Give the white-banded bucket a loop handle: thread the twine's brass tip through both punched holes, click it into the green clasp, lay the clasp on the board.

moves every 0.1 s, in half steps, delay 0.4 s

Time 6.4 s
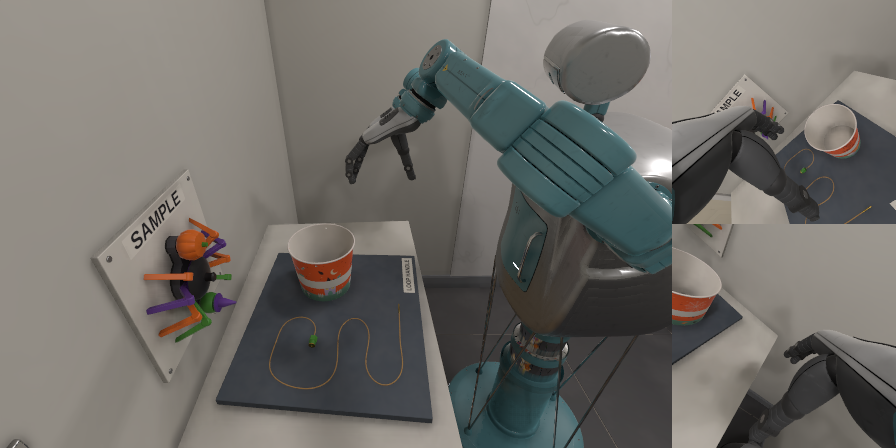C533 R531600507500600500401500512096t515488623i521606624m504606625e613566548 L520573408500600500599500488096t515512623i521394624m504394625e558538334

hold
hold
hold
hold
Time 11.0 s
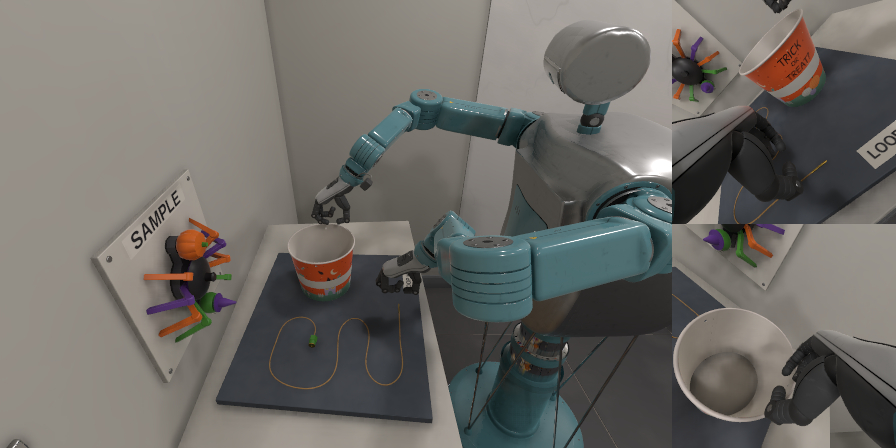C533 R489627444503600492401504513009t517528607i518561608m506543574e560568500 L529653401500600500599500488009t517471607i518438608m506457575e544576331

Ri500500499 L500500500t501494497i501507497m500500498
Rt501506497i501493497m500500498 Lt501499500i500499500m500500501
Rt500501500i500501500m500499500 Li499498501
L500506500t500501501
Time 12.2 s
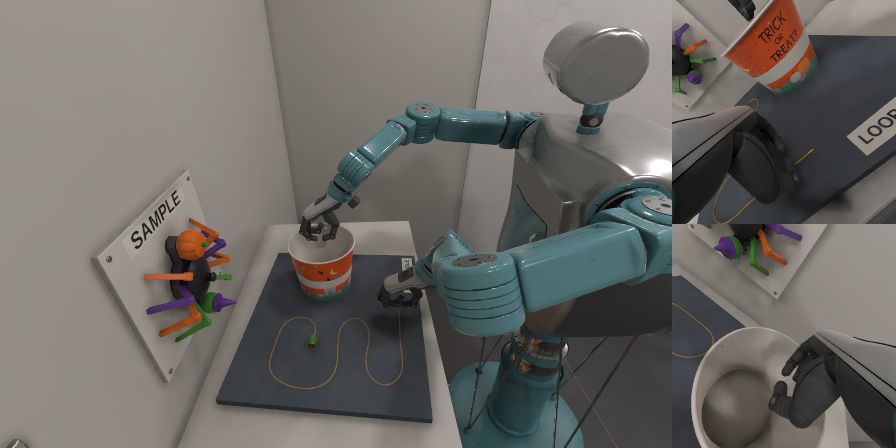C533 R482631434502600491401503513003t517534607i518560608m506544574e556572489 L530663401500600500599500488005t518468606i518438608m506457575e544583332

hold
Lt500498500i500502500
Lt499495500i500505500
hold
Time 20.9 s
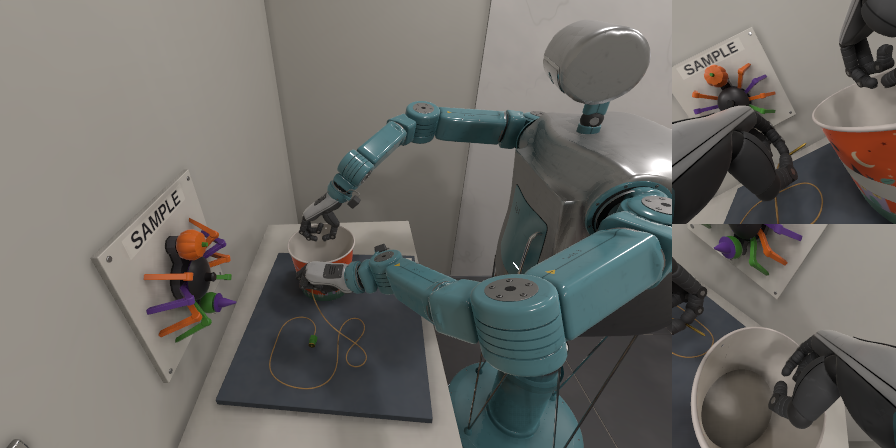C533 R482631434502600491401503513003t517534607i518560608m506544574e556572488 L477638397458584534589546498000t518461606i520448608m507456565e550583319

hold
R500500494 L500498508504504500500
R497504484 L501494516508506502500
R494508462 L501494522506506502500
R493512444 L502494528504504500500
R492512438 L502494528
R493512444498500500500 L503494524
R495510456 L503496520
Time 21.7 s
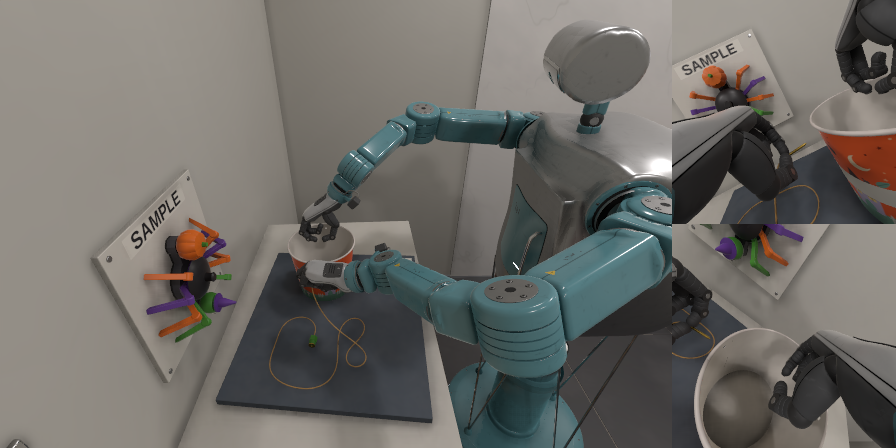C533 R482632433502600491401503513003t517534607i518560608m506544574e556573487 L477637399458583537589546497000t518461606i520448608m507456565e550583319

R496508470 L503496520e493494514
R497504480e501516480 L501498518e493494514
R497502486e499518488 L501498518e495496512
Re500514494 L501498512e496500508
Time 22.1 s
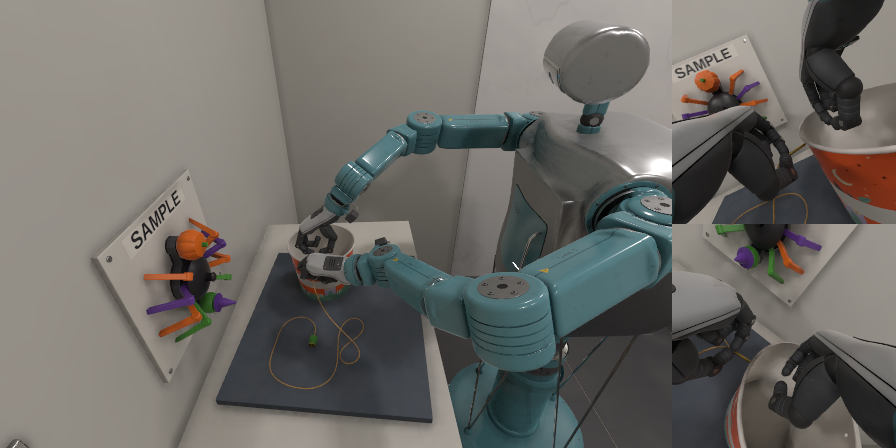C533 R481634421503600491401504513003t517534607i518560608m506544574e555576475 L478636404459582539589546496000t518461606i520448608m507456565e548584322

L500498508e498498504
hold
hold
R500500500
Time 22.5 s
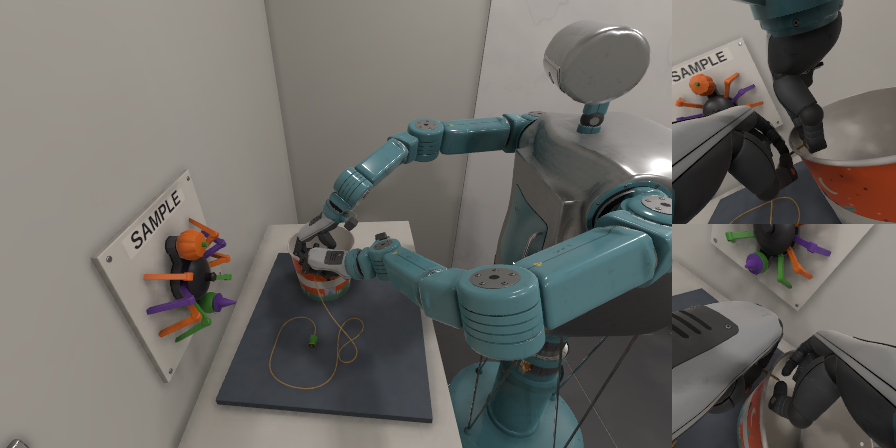C533 R480635416503599490401504513003t517534607i518560608m506544574e555579470 L478636408459582539589546496000t518461606i520448608m507456565e547583325

hold
hold
hold
hold
hold
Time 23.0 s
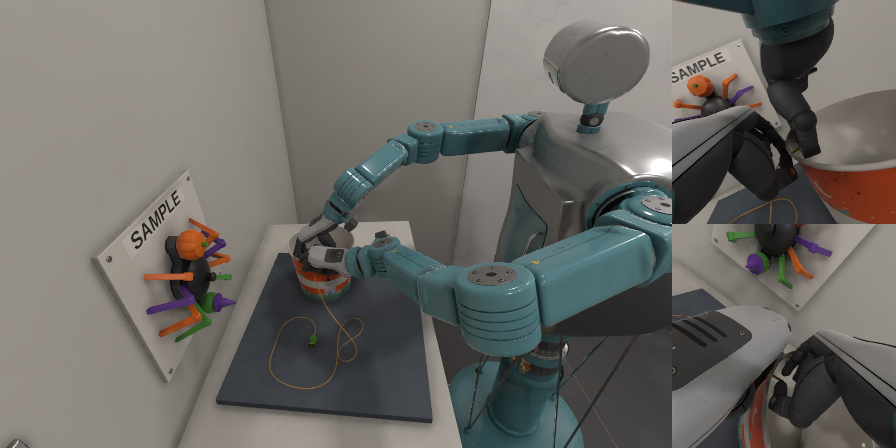C533 R480635416502600490401504513003t517534607i518560608m506544574e555580470 L478635409459582539589546496000t518461606i520448608m507456565e546583326

hold
hold
hold
hold
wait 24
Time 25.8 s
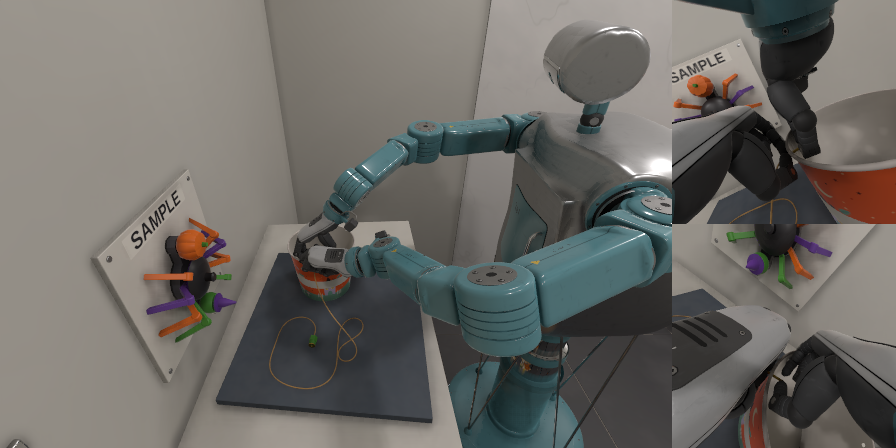C533 R480635416502600490401504513003t517534607i518560608m506544574e555580470 L478635409459582539589546496000t518461606i520448608m507456565e546583326

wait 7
Rt500502500i500499500
Rt500505500i500495500
Rt500505500
Ri500495500
Rt500497500i501495500
Ri501495500
Rt500499499i500499499m500500499
Rt500505498i500497498m500500497
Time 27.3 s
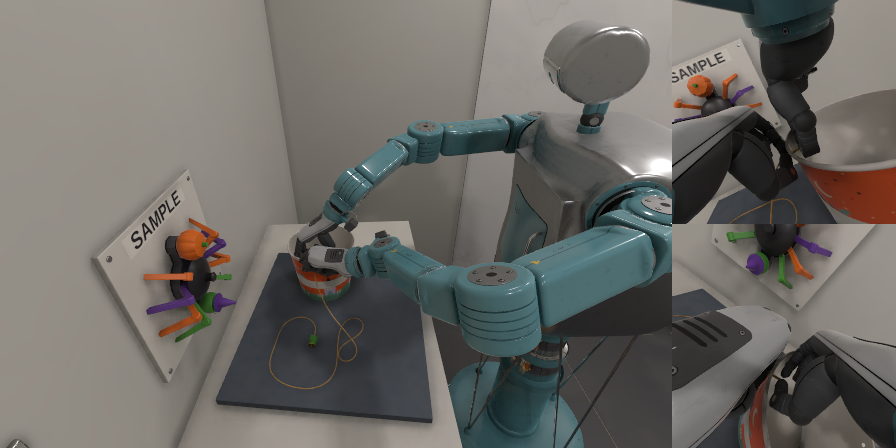C533 R480635416502600490401504513000t517537607i518557608m506544574e555580470 L478635409459582539589546496000t518461606i520448608m507456565e546583326

hold
Rm500500497
Rt501503499m500500497
Rm500500497
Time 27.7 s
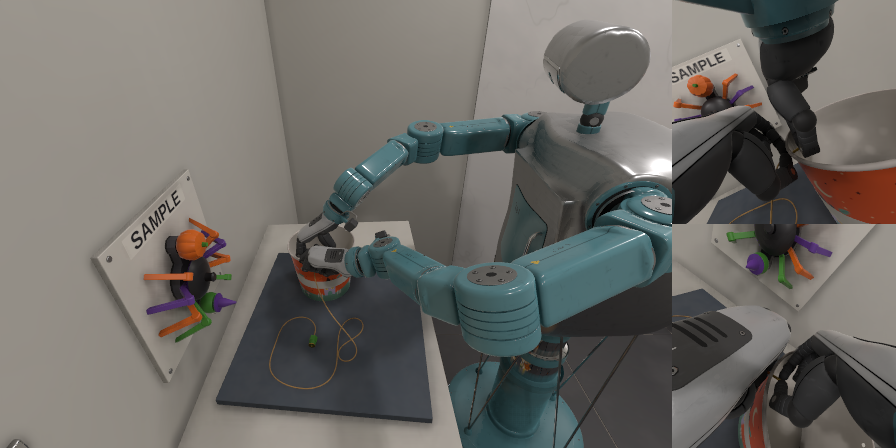C533 R480635416502600490401504513000t517535607i519552608m507544574e555580470 L478635409459582539589546496000t518461606i520448608m507456565e546583326

Ri501497499m500500497
Rm500500497
hold
Rt500503499i500497498m500500497 Lt500500499i500499499m500500503
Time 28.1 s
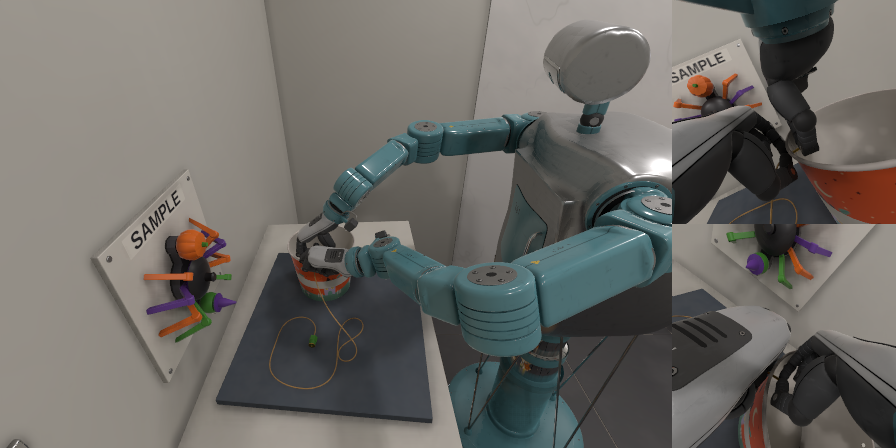C533 R480635416502600490401504513000t517538606i519552607m507544570e555580470 L478635409459582539589546496000t518461606i520448608m507456565e546583326

Lt500504500i499494500m500501507
Lt500506501i499492500m500501508
Rm500501499 Li499493501m500500506
Rt500502499i500498499m500500501 Lm500500502
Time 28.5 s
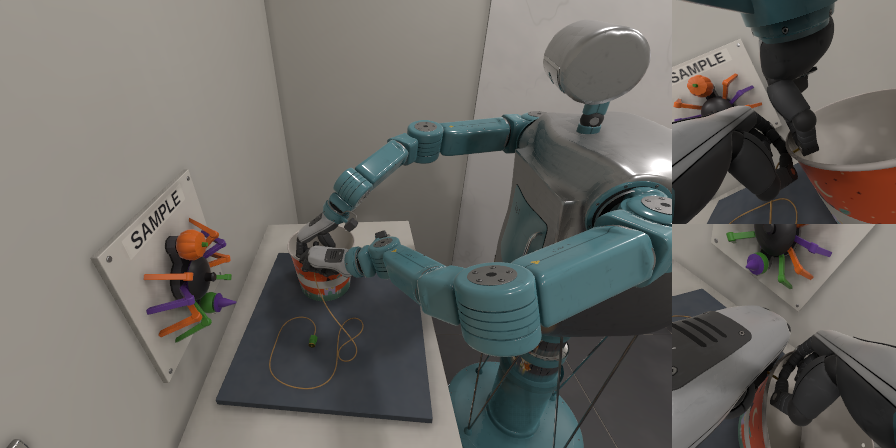C533 R480635416502600490401504513000t518538606i520552608m507544567e555580470 L478635409459582539589546496000t518461606i520448608m507456565e546583326

Rm500500502 Lm500500502
Rm500500503
hold
hold
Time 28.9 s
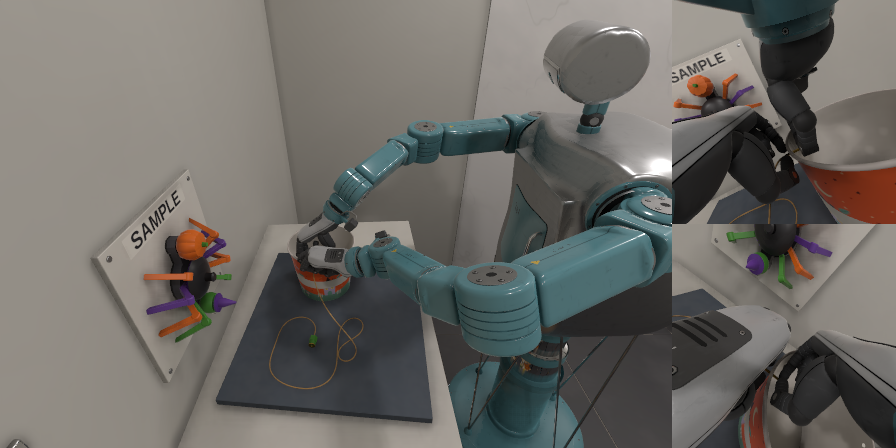C533 R480635416502600490401504513000t518538606i519552608m507544564e555580470 L478635409459582539589546496002t518466606i519440608m507457573e546583326

R500500504 L500498496
R503498514e497508516 L499498488
R504494526e498510532 L497494478500500498500
R505492542e499508548 L496482470498502494500
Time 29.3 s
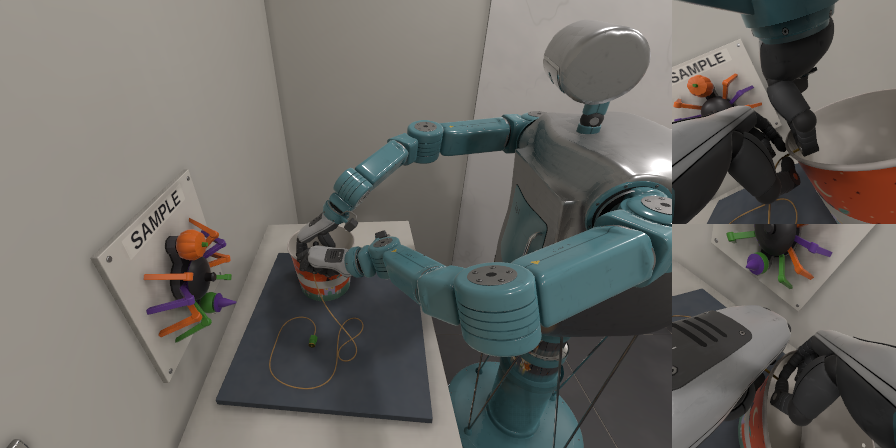C533 R480635416502600490401504513000t518538606i519552608m507544567e555580470 L478635409459582539589546496003t518467607i518439608m507457575e546583326

R505486556500498504500 L494466468495502486500
R506478570499498512500 L493450476493502478500
R506474572499498520500 L495448488490502473500
R508478560498500526500 L499458510488502469500
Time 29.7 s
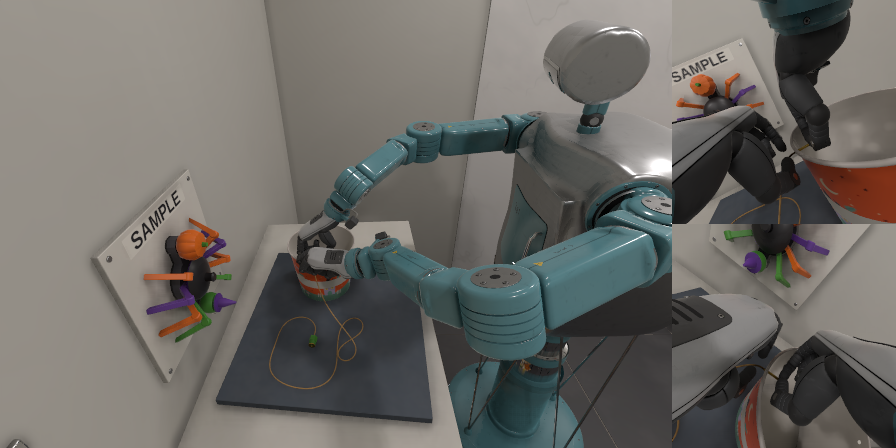C533 R480635419502600490401504513000t518538606i519552608m507544567e554581474 L478635407459582539589546496004t518467607i518439608m507457575e547582324

R506488538498498530500 L502474526488502467500
R505496516498498532500 L502484538488502467500
R506502504498498534500e512514533 L505490546490502469500
R506502500498498534500 L507496556492502472500
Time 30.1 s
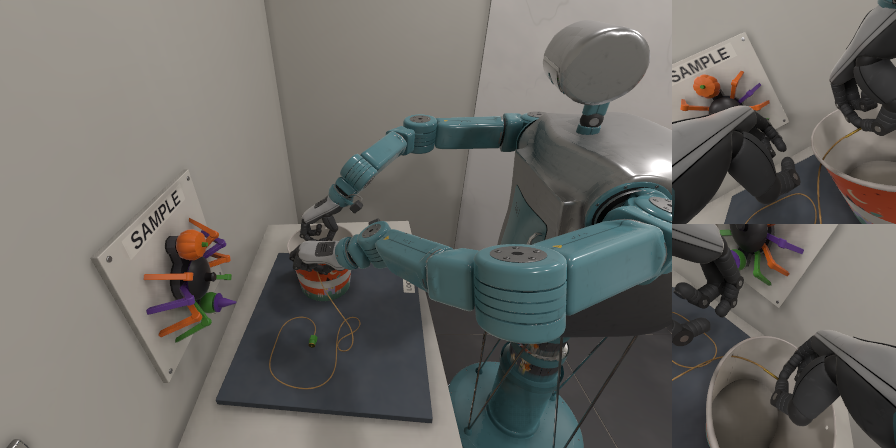C533 R481631432494599490401495512000t518538606i519552608m507544567e556580490 L477626401472589536594533493004t518467607i518439608m507457575e549570322

R506502500498498530500 L510500564493502478500
R504504500497498522500 L510506572495502484500
R502502500499498512500 L508506570497502490500
R500500500 L505504558498500494500
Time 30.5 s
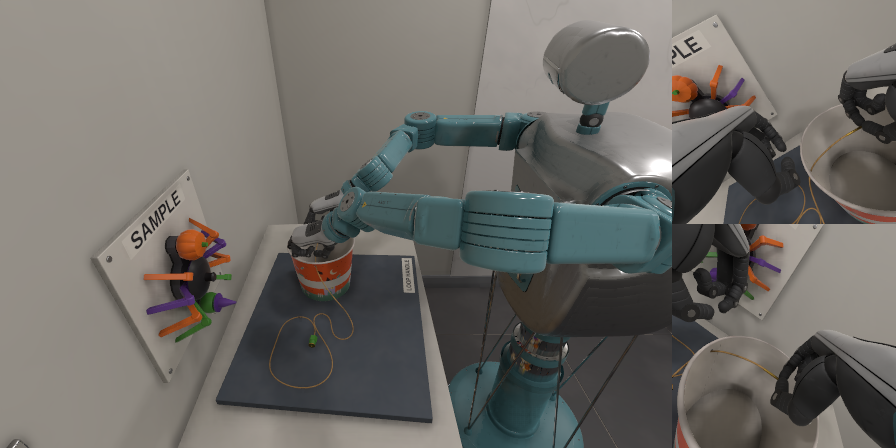C533 R482629437474596488404475511000t518538606i519552608m507544567e559582501 L478623407491595529599513490004t518467607i518439608m507457575e547558335

L504502540498500496500
hold
L500502504
hold
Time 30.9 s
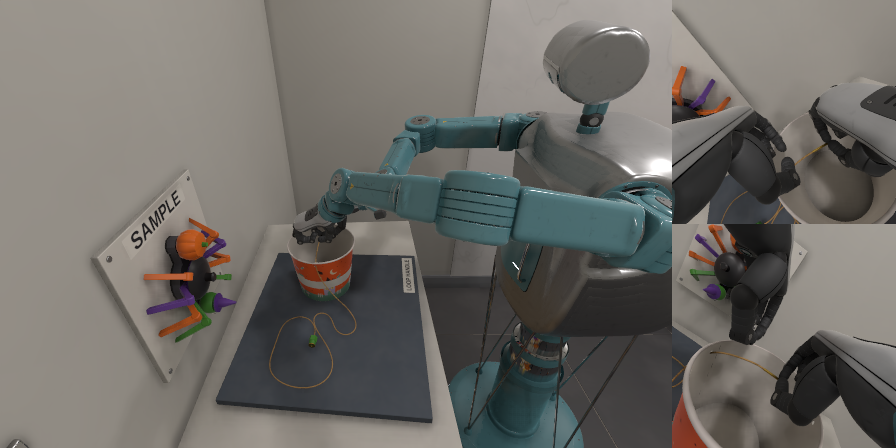C533 R482629437456589486410457510000t518538606i519552608m507544567e560586505 L481623422506597525599497488004t518467607i518439608m507457575e543559348

hold
hold
L500506504
L500512508498502498500
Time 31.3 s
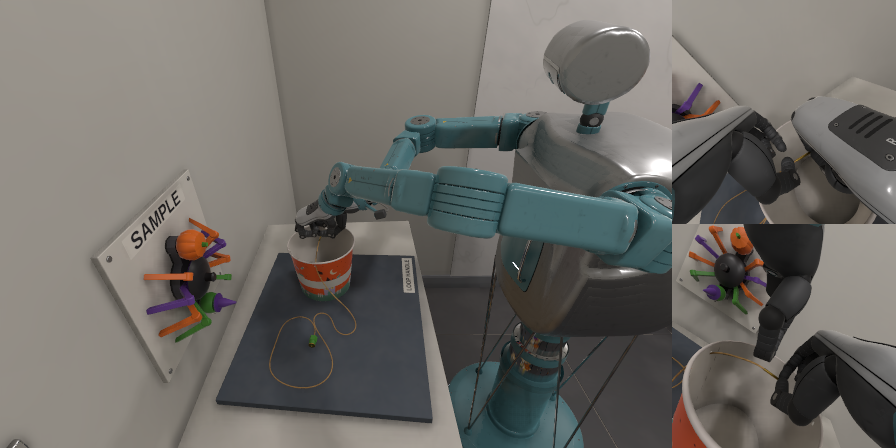C533 R482629437456589486410457510000t518538606i519552608m507544567e560586505 L481623427508597524599495488004t518467607i518439608m507457575e543560354

L501520510
L501522510498502500500
L502520506
L502514504
hold
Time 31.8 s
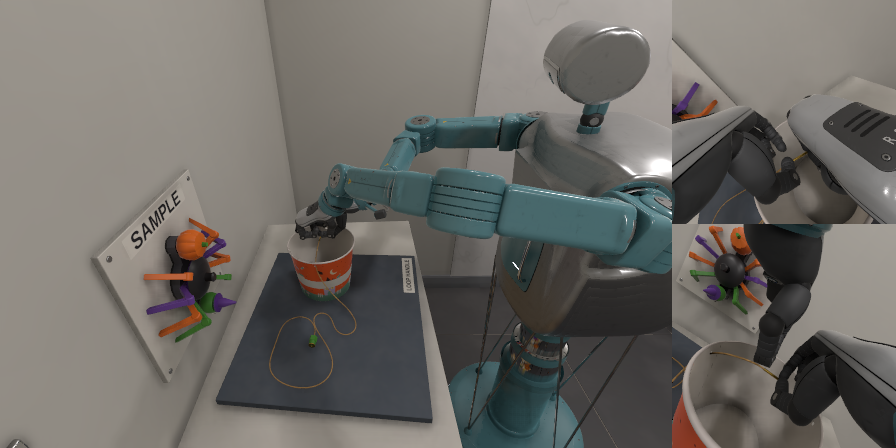C533 R482629437456589486410457510000t518538606i519552608m507544567e560586505 L481625428509597523599494487004t518467607i518439608m507457575e543561355

hold
hold
Lt499495500i500505500
hold
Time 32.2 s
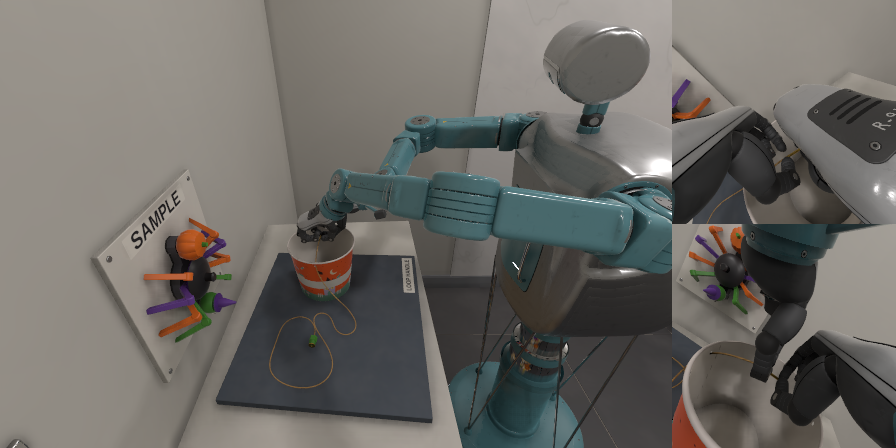C533 R482629437456589486410457510000t518538606i519552608m507544567e560586505 L482629430508597522599495486004t518467607i518439608m507457575e542563356

Li501505500
Li500505500
Li500505500
Lt500499499i500504499
Lt500496499
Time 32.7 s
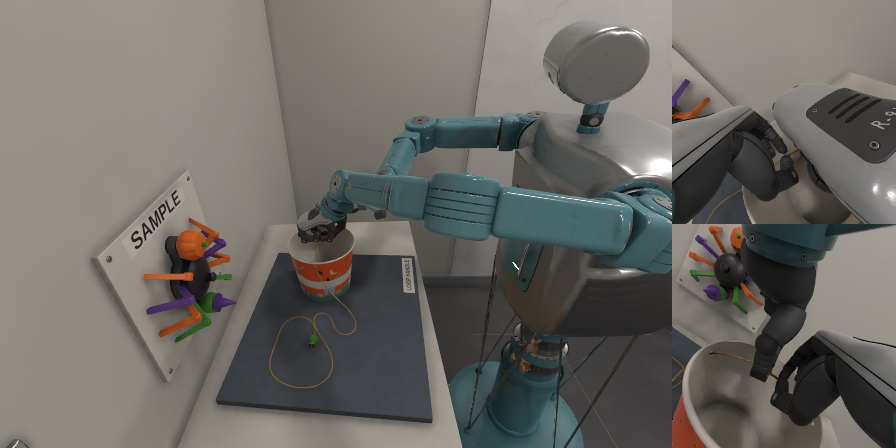C533 R482629437456589486410457510000t518538606i519552608m507544567e560586505 L482629430508597522599495486000t517463607i518443608m507457575e542563356

hold
Lt501499499i501502499m500500499
Lt501498498i501505497m500500497
hold
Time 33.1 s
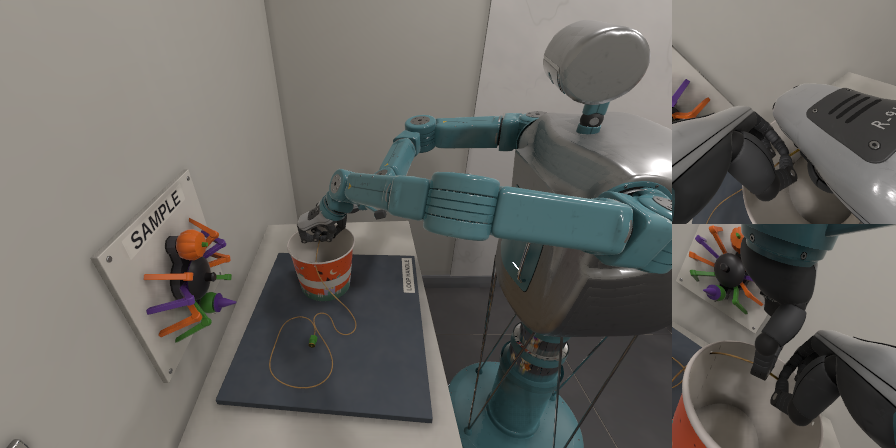C533 R482629437456589486410457510000t518538606i519552608m507544567e560586505 L482629430508597522599495486000t517461607i519447608m507457575e542563356

Lt501497498m500500497
Lm500500497
Li501504498m500500497
Lm500500497
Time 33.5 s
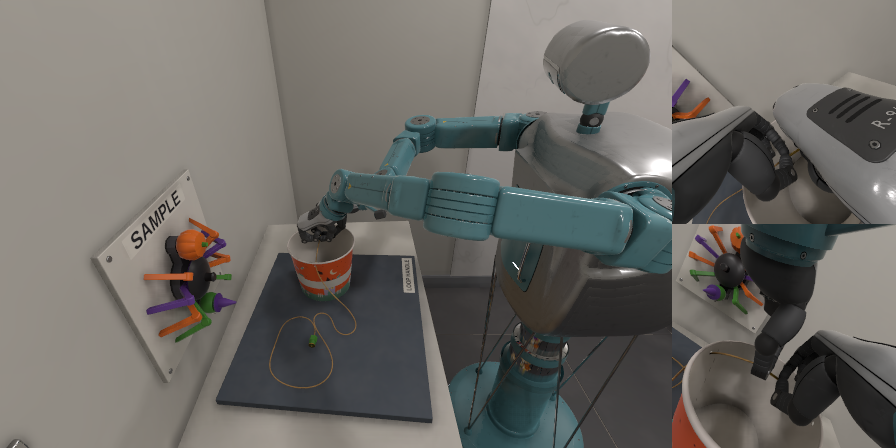C533 R482629437456589486410457510000t518538606i519552608m507544567e560586505 L482629430508597522599495486000t517461607i519448608m507457573e542563356

Rt500501500
Rt500501500i500499499 Lt500496498m500500497
Rt500499500i500501500
Rt500498500i500502500
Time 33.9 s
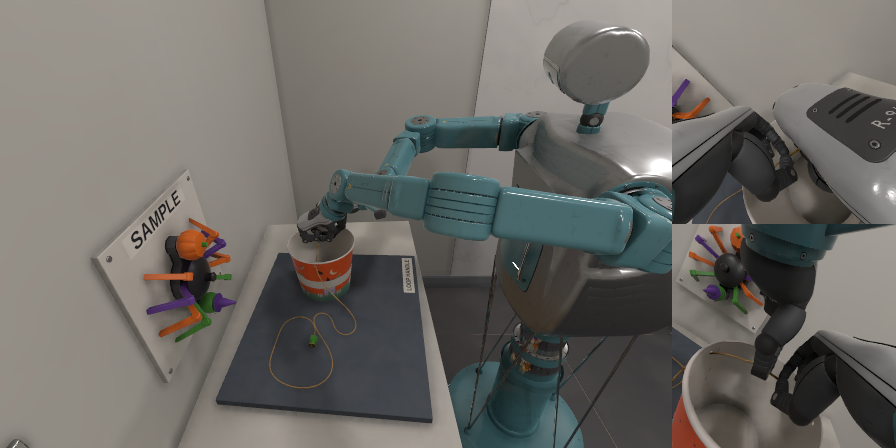C533 R482629437456589486410457510000t518538606i519552608m507544567e560586505 L482629430508597522599495486000t518462606i519448608m507457569e542563356

Rt500497500i500502500 Lm500499498
Rt500494501i499507500m500500502
Rt500496500i499507500
Rt500499500m500500502
Rm499500502
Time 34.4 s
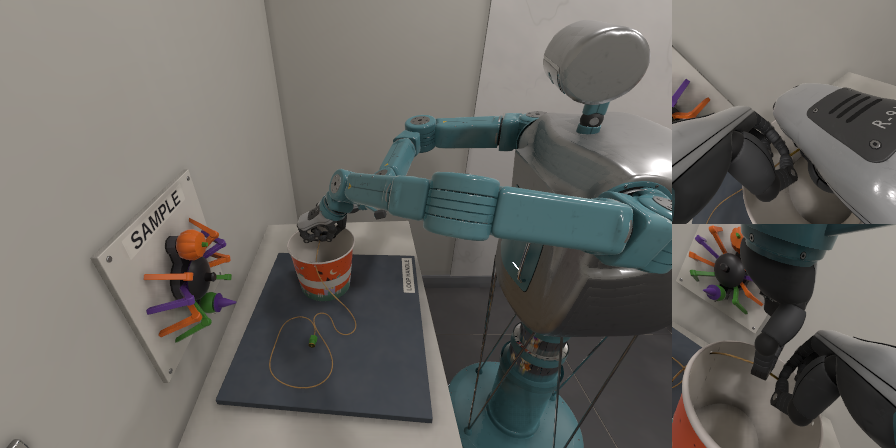C533 R482629437456589486410457510000t518538606i519552608m507544567e560586505 L482629430508597522599495486000t518462606i519448608m507457566e542563356

Rm499500502
Rm500500502
R500498508m500500502
R503494518498500502500m500500502
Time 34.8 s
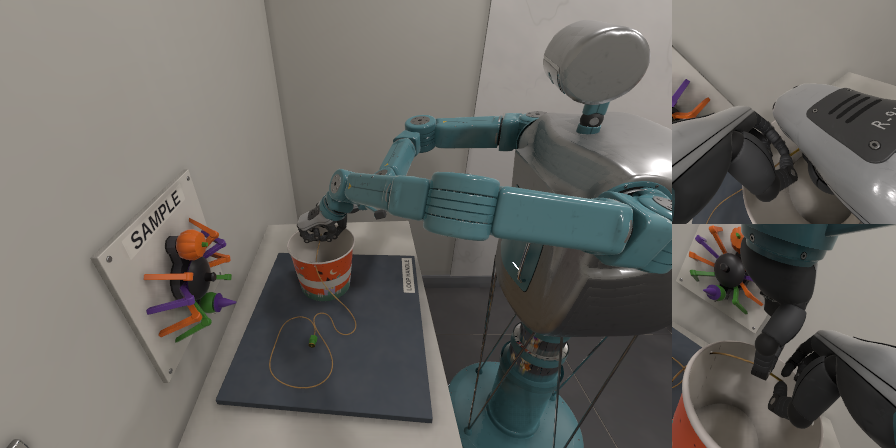C533 R482629437456589486410457510004t517533606i518560608m507544569e560586505 L482629430508597522599495486000t518462606i519448608m507456564e542563356

R508488540492500502500m500500502e519492541
R514484563486498503500
R517486585480498505500m500500501 L500502502498500500500
R518494597476498505500m500500501 L500502502494500502500
R512508599480496505500e567514582 L500504504484498507500
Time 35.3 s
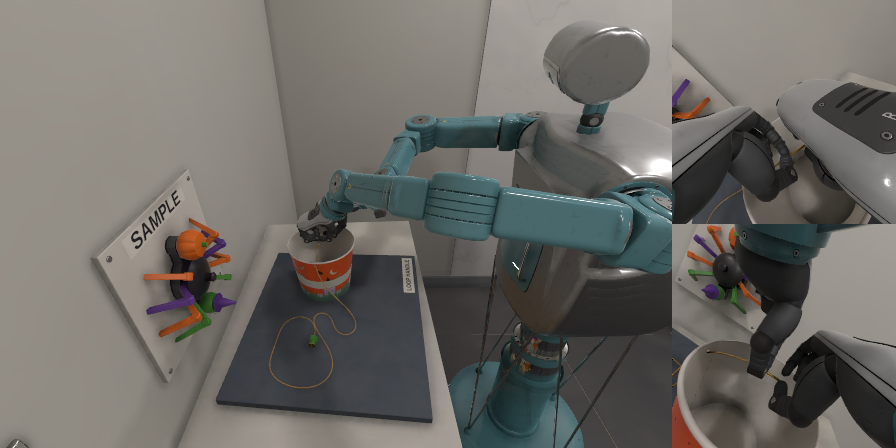C533 R482628438455588486411456510003t517534606i518561608m506544572e561586506 L482629430508597522599495486000t518462606i519448608m507456564e542563356

R508522594486498503500e560510565 L502504508477498509500e502500534
R503534578492498500500 L503504510477498509500
R500538558 L500504506480498507500
R498526534 L498502502488500505500
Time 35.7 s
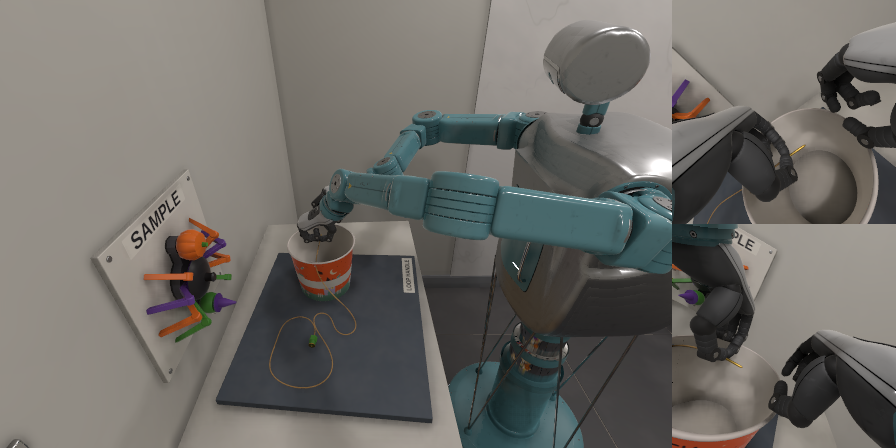C533 R485625454453584474412455515003t517534606i518561608m506544574e571587523 L482629430508598521599495486000t518462606i519448608m507456564e542563357

R499512514 L500502500496500502500
hold
L500500500
R500500500
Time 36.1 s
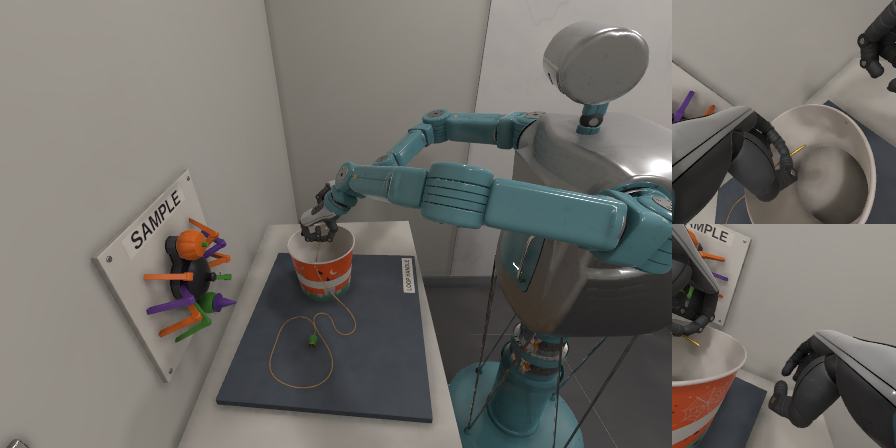C533 R486631470452582468412455517003t517534606i518561608m506544574e581590533 L482630431502600505599499488000t518462606i519448608m507456564e542563364

hold
hold
L503504512502504500500
R500500498 L504508526506506500500
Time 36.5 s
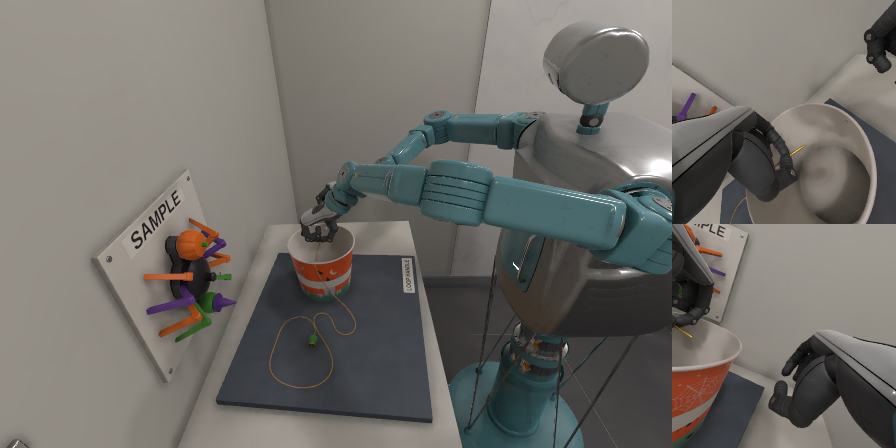C533 R486633472452582468412455517003t517534606i518561608m506544574e582591533 L482630431501600504599500488000t518462606i519448608m507456564e543563365

R499504488 L505512542510510497500
R496508472500502500500 L505516550512512497500
R495514454 L507514550510508499500
R493516442 L507510542506504500500
R495512448e472510468 L504504532
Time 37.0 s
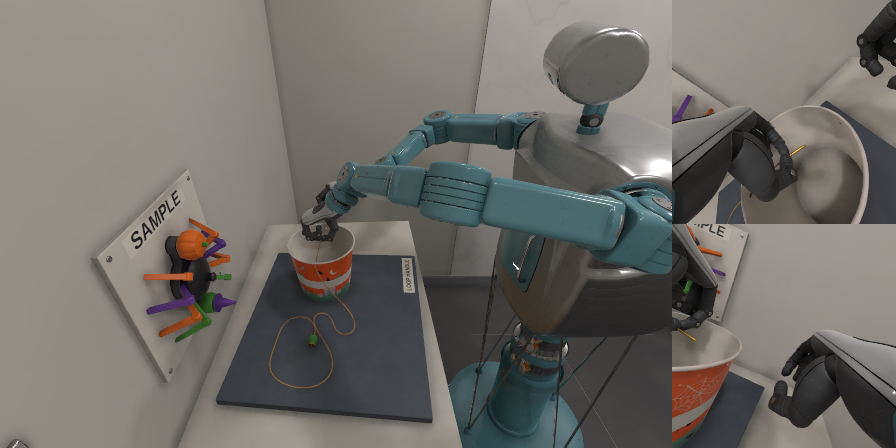C533 R486633472452582468412455517003t517534606i518561608m506544574e582591533 L482631433501600506599500486000t518462606i519448608m507456564e542564366

R496506460e478504475 L503504524
R496500474e485502483 L503502520
R497500482e489502489 L503504518
R497498488 L501502516
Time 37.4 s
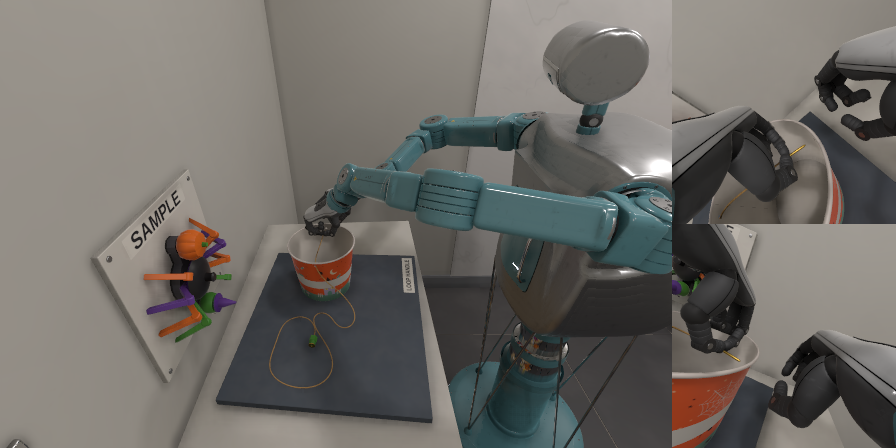C533 R485635464452582468412455518003t517534606i518561608m506544574e577594529 L483633443503599512598500480000t518462606i519448608m507456564e542569371

R500498494 L501502512e500516506
L500500508e498516504
R500500498 Le498512500
hold
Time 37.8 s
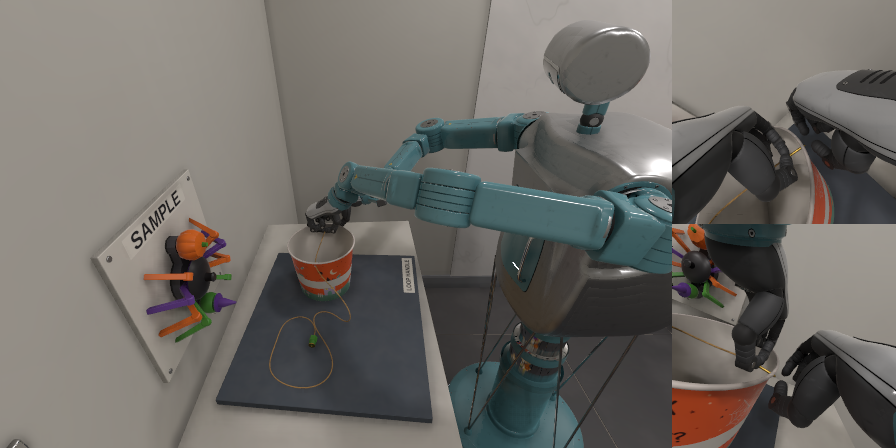C533 R484636457452582468412455518003t517534606i518561608m506544574e574595524 L484634448503599512598500480000t518462606i519448608m507456564e543570375

hold
hold
hold
hold
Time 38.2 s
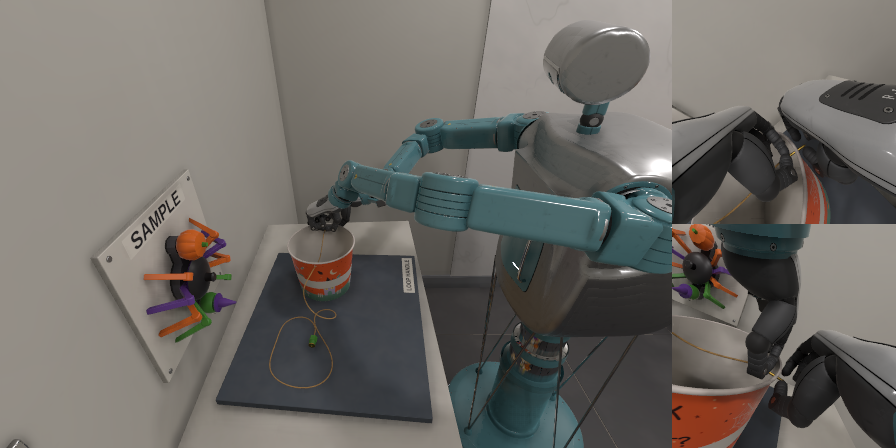C533 R484636456452582468412455518003t517534606i518561608m506544574e573595524 L484634450503599512598500480000t518462606i519448608m507456564e543573376

hold
hold
hold
hold
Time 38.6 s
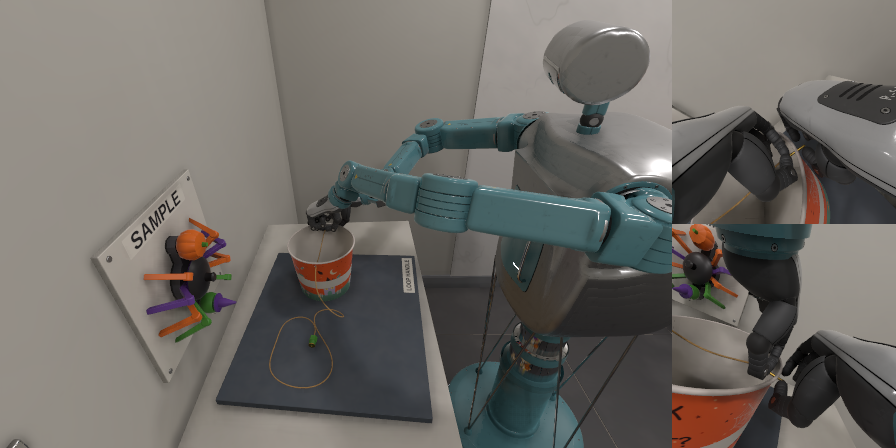C533 R484636456452582468412455518003t517534606i518561608m506544574e573595524 L484634450503599512598500480000t518462606i519448608m507456564e543573376

hold
hold
hold
hold
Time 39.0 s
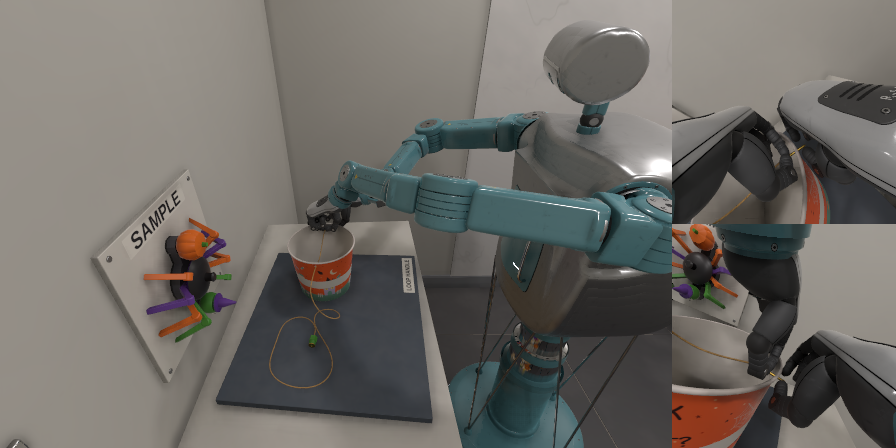C533 R484636456452582468412455518003t517534606i518561608m506544574e573595524 L484634450503599512598500480000t518462606i519448608m507456564e543573376

hold
hold
hold
Rt500501500i500498500
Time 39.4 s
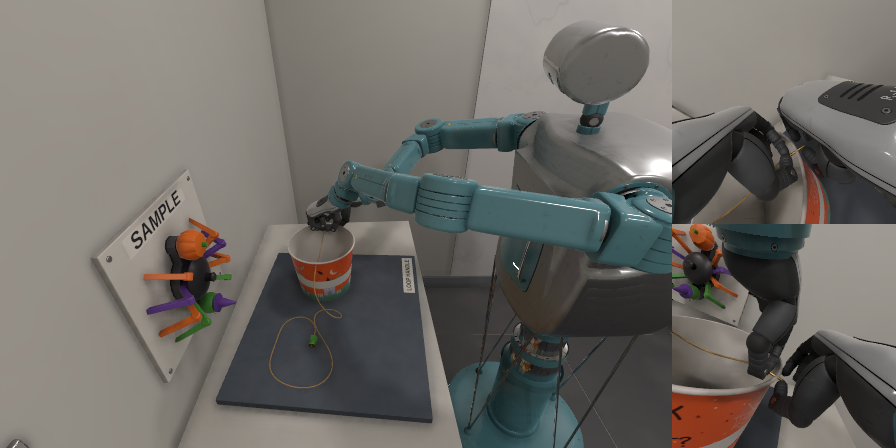C533 R484636456452582468412455518003t517534606i518561608m506544574e573595524 L484634450503599512598500480000t518462606i519448608m507456564e543573376

Rt500504500i500495500
hold
Ri501495500
Rt500497500i501495500
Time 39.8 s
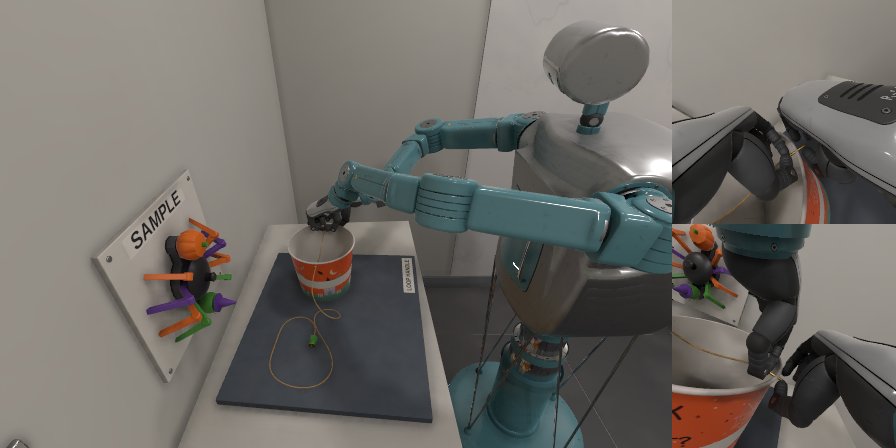C533 R484636456452582468412455518003t517534606i518561608m506544574e573595524 L484634450503599512598500480000t518462606i519448608m507456564e543573376

Rt500497500i500499500
Rt500500499i500499499m500500499
Rt500504498i500497498m500500497
hold
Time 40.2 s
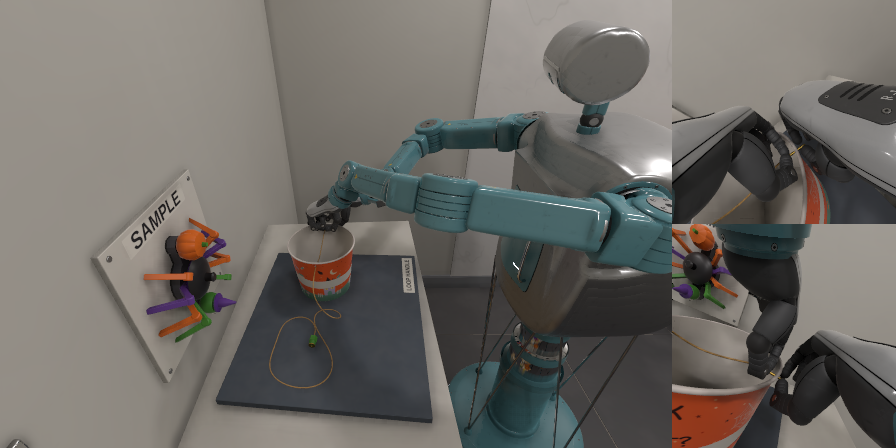C533 R484636456452582468412455518000t518537606i519556608m506544574e573595524 L484634450503599512598500480000t518462607i519448608m507456564e543573376

Rt500500501i500498501m500500502
Rt500501500i500499500m500500502
Rt501503499i501498499m500500499
Rm500500497
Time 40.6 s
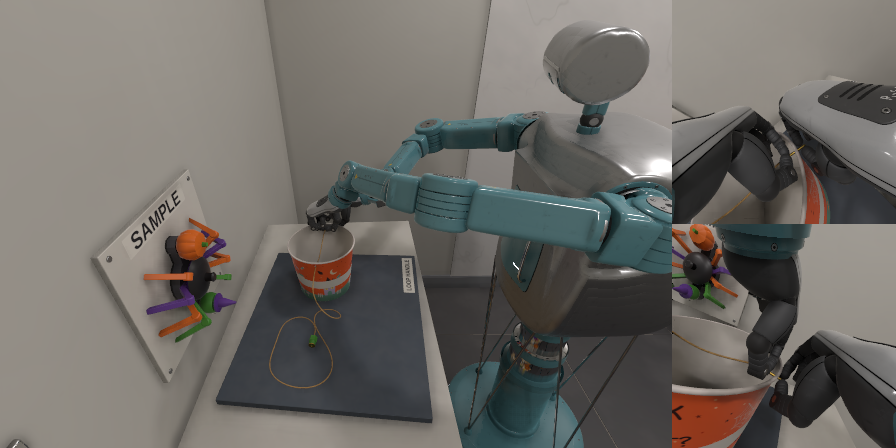C533 R484636456452582468412455518000t517536606i519553607m506544573e573595524 L484634450503599512598500480000t518462607i519448608m507456564e543573376

Rt501504498i501497498m500500497
Rt500503499m500500497 Lt500498499i500502499
Rm500500497 Lt500499500i500501500
Ri500497499m500500497 Lt500501500i500499500
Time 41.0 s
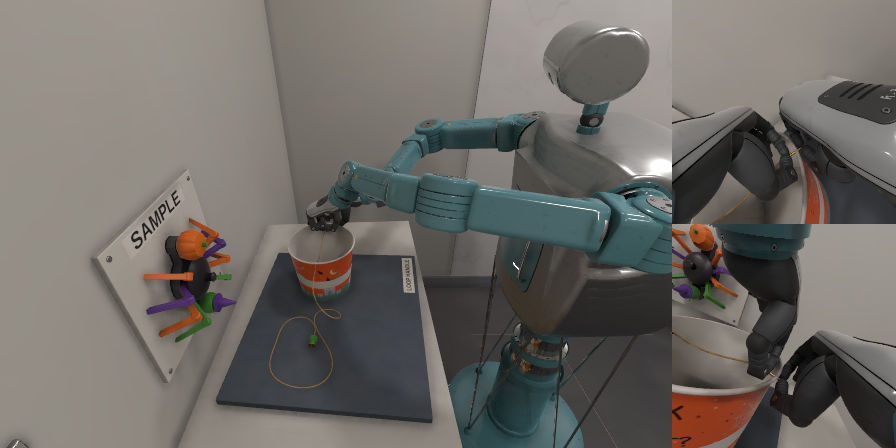C533 R484636456452582468412455518000t518537606i519552608m507544573e573595524 L484634450503599512598500480000t518462607i519448608m507456564e543573376

Rm500500497 Lt500502500i500498500
Rt500503499m500500497 Lt500503500i500497500
Lt500504500i499494500m500500502
Lt500505500i499493500m500501505
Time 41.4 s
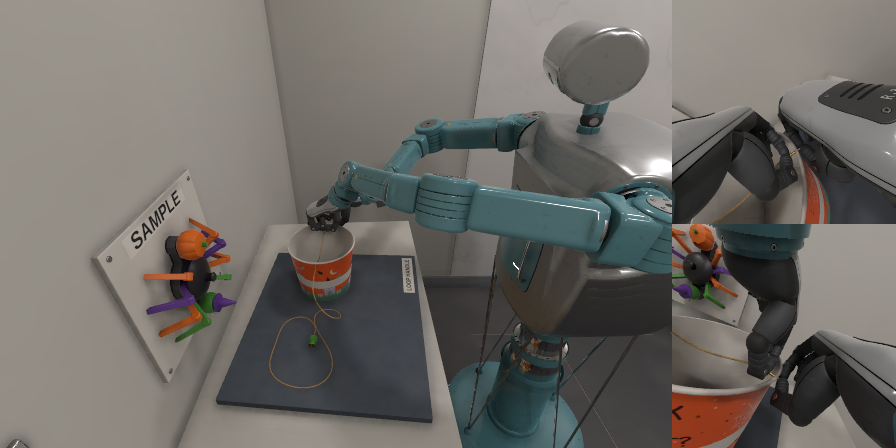C533 R484636456452582468412455518000t518538606i520551607m507544569e573595524 L484634450503599512598500480000t518462607i519448608m507456564e543573376

Rm500501499 Lt500502500m500501507
Rt500502500i500498499m500500501 Lt500501500m499500506
Rm500500502 Li499498500m499500504
hold
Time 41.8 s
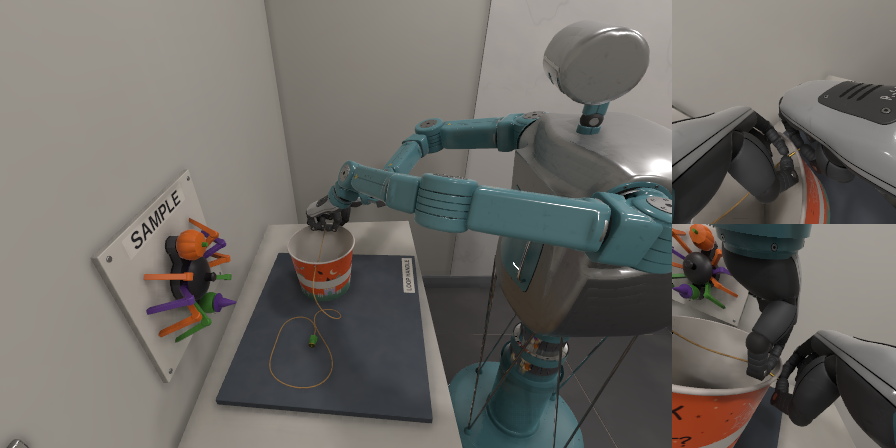C533 R484636456452582468412455518000t518538606i520551608m507544565e573595524 L484634450503599512598500480000t518465607i519445608m507456565e543573376

Rm500500502 Lm500500502
R500502506 L500500496
R503502516 L499496486i500501500
R506504528 L496488474
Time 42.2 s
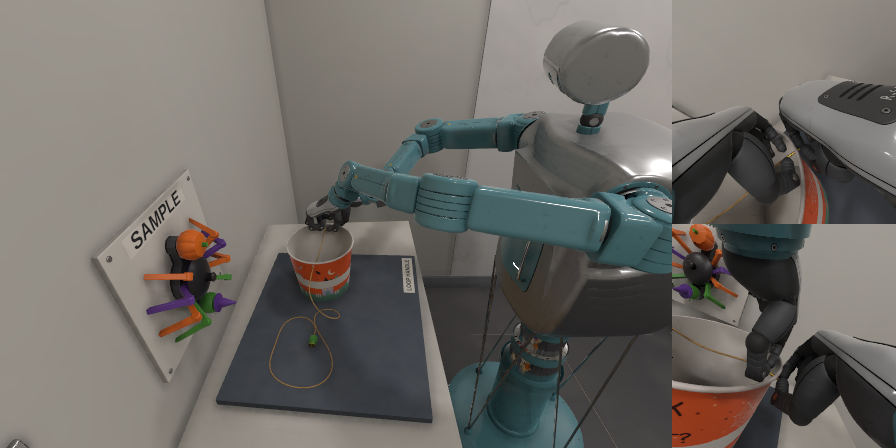C533 R484636456452582468412455518000t517539606i519551608m507544565e573595524 L484634450503599512598500480004t517467607i518440608m506456572e543573376

R506504540 L494474464502498498500
R515502551502502500500 L495460458502498494500
R532494564504502498500e541478544 L501446454504498492500
R552486561508502494500 L520450461505496490500
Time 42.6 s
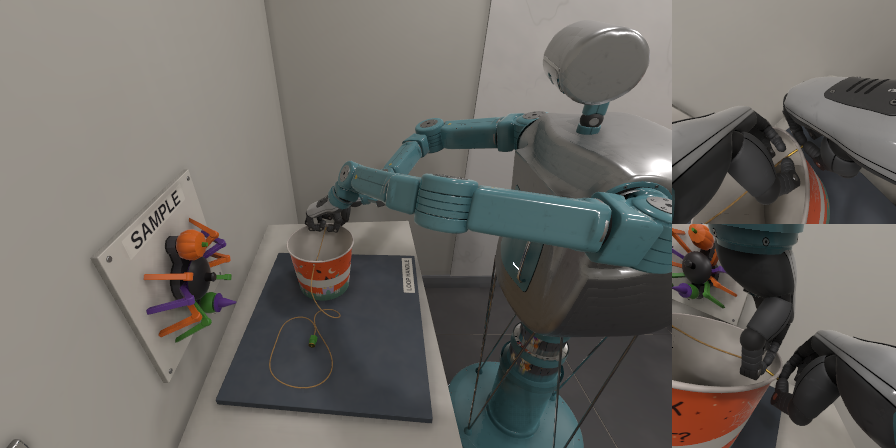C533 R484636458452582468412455518000t517539606i519551608m507544567e574595525 L484634448503599512598500480004t517467607i518438608m506457574e543573375

R573480544509500491500 L546466473505496490500
R589480519511500491500 L571484486503496488500
R600482494513502491500 L585494489503496488500
R598484470513502491500t501502498e515482511 L592498490505494488500e508470463
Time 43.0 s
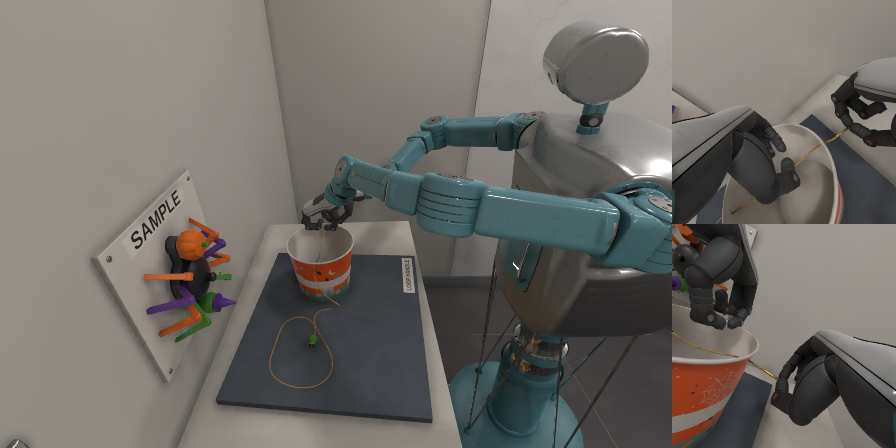C533 R488636468452582470412455518000t517539607i519551608m507544567e581593532 L483626440506599514598497481004t517467607i518439608m506457574e542568366

R583486451511500491500t501503498i501496498e490486495 L594498490505494490500
R558490436509500491500t501504498m500500499e460492474 L586500495503496490500
R531496418508502494500m500500498e429500448 L570504504503498490500
R511498415506502496500i500497498e422502439 L547510515
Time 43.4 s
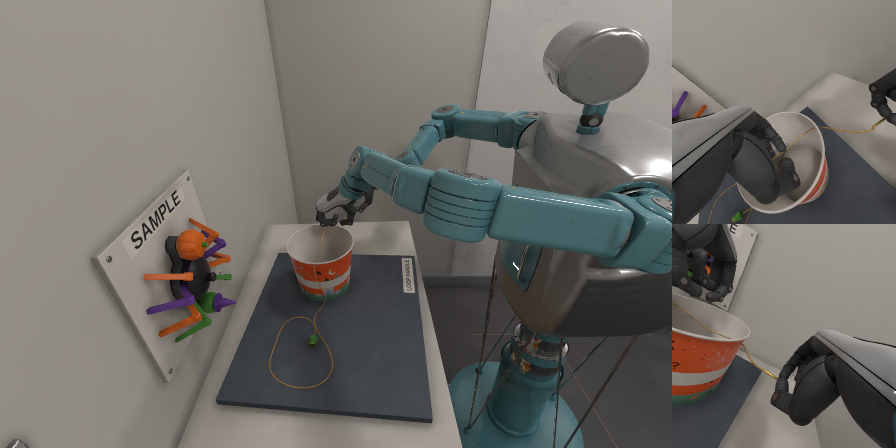C533 R506632473456587477410459515000t517539607i519551608m507544567e591588540 L497622436513598517598490484004t517467607i518439608m506457574e542563356

R504500430504500496500t500503499e438502444 L524514525
R503500456m500500501e462498460 L510516529
R503500480i500498499e483500481 L504512528
Rm500500502 L503510520
